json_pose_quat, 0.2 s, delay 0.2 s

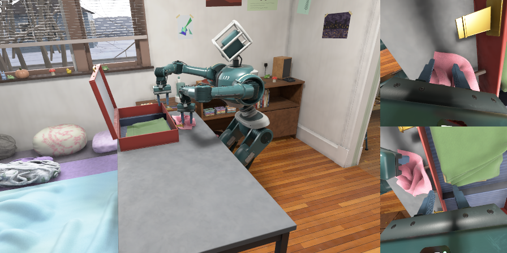R 494 -110 163, 0 -1 -100, 100 0 0, 44. L 367 -4 55, 0 0 -100, 86 -51 0, 44. Base. Camera 742 1424 666, -24 -88 -40, -96 29 -5
{"right": {"position": [0.494, -0.110, 0.163], "rotation": [0.002, 0.708, 0.706, -0.005], "gripper": 0.044}, "left": {"position": [0.367, -0.004, 0.055], "rotation": [0.001, -0.870, -0.493, -0.002], "gripper": 0.044}, "base": [0.000, 0.000, 0.000]}

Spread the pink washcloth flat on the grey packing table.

{"left": {"position": [0.367, -0.004, 0.045], "rotation": [0.001, -0.870, -0.494, -0.001]}}
